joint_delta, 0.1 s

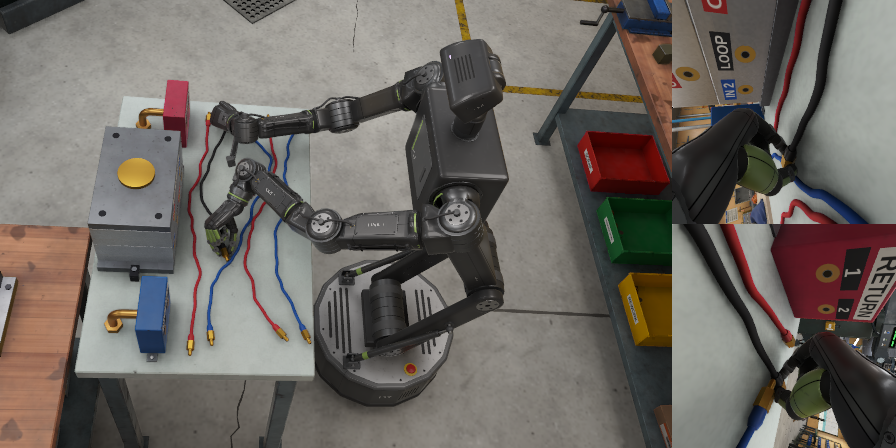R joints 40 15 -31 69 -25 -94 22, 574 -354 15, -29 -65 -70, 92 -40 -1, 2, tips 15 35 122, 16 60 123, 6 44 64, -9 41 57, -21 41 52. L joints 65 -6 -86 46 17 -102 55, 575 99 13, -21 68 -71, -96 -30 0, 5, tips 15 -32 123, 16 -60 125, 7 -44 64, -10 -42 57, -22 -41 52. Torso joints 463. Base. Camera 550 1049 1620, -15 -54 -83, -99 5 14

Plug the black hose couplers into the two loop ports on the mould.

R499500500498501501500498t505532485i506470484m500500500r499501499l500500500 L500500500499500501500495t501484495i502515495m500500499r499499499l500500499 B500500500
